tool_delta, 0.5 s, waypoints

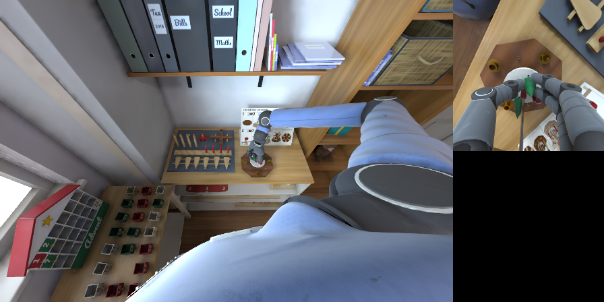R 192 881 593, 1 100 9, -54 -7 84, 10, tips 0 -17 176, 15 13 178, -15 18 178. Base. Head -23 53. Camera 980, 0 80 60, 100 0 0

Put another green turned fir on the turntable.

R507500504502500500490t500505498i500497499m500495498 B500500500 E501500
